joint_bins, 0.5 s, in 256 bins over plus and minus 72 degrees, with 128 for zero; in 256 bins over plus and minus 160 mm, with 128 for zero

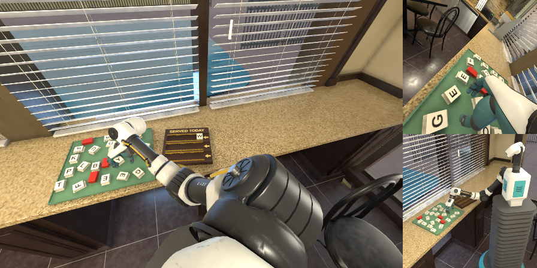R joints 31 8 80 35 -86 -47, 563 -204 59, 0 0 -100, 65 76 0, 49, tips 15 14 124, 24 79 125, 6 79 125, -10 41 66, -21 39 60. Torso joints 442. Base. Head -56 46. Camera 32 -69 677, 39 -58 -72, -83 -56 0

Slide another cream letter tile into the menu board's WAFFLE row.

128 128 129 128 128 128 131 128 128 128 128 128 128 128 128 128 128 128 128 128 128 128 128 187 117 128 128 128
